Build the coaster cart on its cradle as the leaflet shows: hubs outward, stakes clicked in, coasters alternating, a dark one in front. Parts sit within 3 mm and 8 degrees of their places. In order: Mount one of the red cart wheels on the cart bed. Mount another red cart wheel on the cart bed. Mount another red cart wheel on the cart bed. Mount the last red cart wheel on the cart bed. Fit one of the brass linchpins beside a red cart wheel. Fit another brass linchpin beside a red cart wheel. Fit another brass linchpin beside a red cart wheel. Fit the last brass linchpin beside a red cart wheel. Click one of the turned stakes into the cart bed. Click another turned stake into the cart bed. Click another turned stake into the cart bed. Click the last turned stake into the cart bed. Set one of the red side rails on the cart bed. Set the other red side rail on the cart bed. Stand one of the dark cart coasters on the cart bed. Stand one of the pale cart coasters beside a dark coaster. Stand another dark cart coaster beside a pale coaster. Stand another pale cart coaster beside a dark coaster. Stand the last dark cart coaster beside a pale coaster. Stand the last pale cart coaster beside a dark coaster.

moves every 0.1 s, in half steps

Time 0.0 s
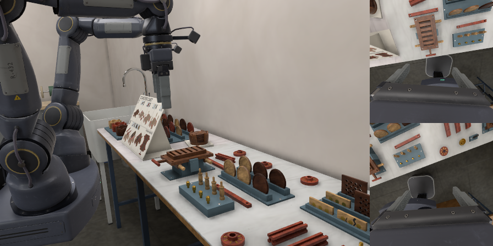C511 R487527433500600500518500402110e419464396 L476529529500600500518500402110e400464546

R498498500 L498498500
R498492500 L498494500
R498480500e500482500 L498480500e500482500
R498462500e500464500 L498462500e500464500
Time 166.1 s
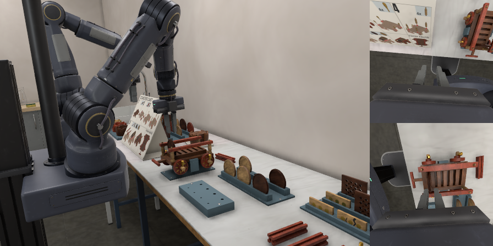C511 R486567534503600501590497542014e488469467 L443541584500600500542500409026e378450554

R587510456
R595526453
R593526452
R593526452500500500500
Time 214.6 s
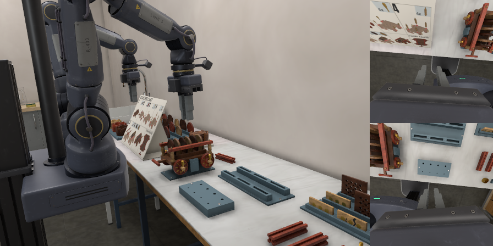C511 R501544473501600500559500420014e446453425 L443541584500600500542500409026e378450554

R491482439499530502500
R493488457500522500500
R497494480
hold
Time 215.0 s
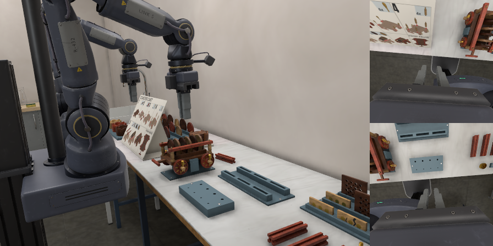C511 R500541461501600500542500409014e438453423 L443541584500600500542500409026e378450554

R500500500499500502500
hold
hold
hold
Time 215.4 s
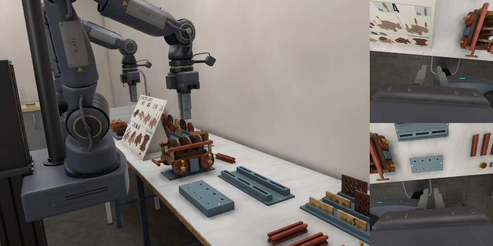C511 R500541461500600500542500409014e438453423 L443541584500600500542500409026e378450554

hold
hold
hold
hold
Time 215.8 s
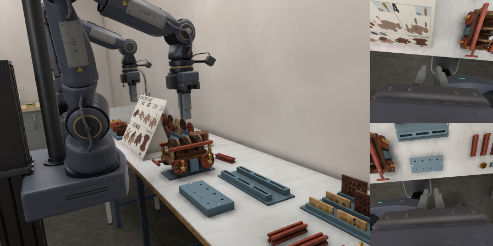C511 R500541462500600500542500409014e438453423 L443541584500600500542500409026e378450554

hold
hold
hold
hold
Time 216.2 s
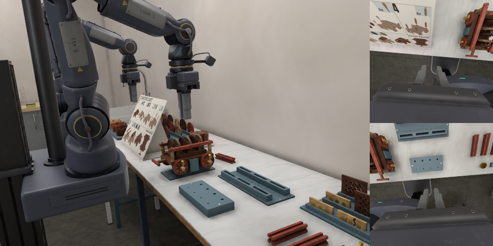C511 R500541462500600500542500409014e438453423 L443541584500600500542500409026e378450554

done
